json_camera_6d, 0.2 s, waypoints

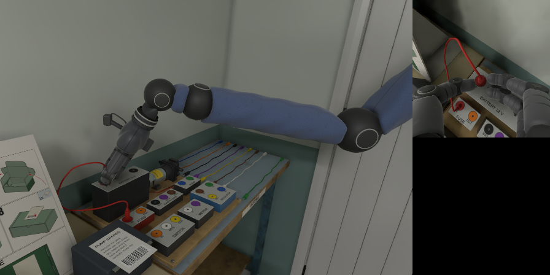R -259 104 733, -57 78 27, -1 -33 94, 19, tips 0 -21 159, 15 20 160, -15 20 160. Base. Camera 1304, 8 -94 -33
{"arm": {"position": [-0.259, 0.104, 0.733], "rotation": [-0.822, -0.533, -0.201, -0.013, -0.335, 0.942], "gripper": 0.019, "thumb": [0.000, -0.021, 0.159], "index": [0.015, 0.020, 0.160], "middle": [-0.015, 0.020, 0.160]}, "base": [0.000, 0.000, 0.000]}

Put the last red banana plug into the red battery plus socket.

{"arm": {"position": [-0.251, 0.092, 0.730], "rotation": [-0.820, -0.536, -0.203, -0.014, -0.335, 0.942], "gripper": 0.021, "thumb": [0.000, -0.022, 0.159], "index": [0.015, 0.021, 0.161], "middle": [-0.015, 0.020, 0.160]}, "base": [0.000, 0.000, -0.001]}
